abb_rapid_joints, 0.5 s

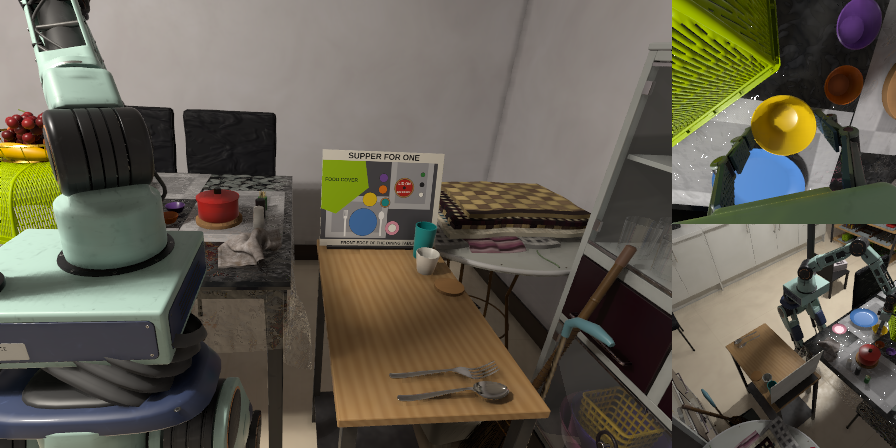R joints -33 52 -16 88 18 44 -12, 546 206 798, -1 0 -100, 37 -93 0, 97. Torso joints 339. Base. Camera -494 -247 1248, 91 -12 -41, -10 -99 6
MoveAbsJ [-32.5,51.8,-15.9,87.6,18.3,43.7,-12.4], vmax, fine, tool0;
g_MoveTo 96.7;
Set_torso [339.2];
Set_base [0.0,0.0,0.0];

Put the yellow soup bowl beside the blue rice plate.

MoveAbsJ [-32.6,51.9,-15.9,87.7,18.3,43.5,-12.4], vmax, fine, tool0;
g_MoveTo 115.9;
Set_base [0.1,0.0,0.0];
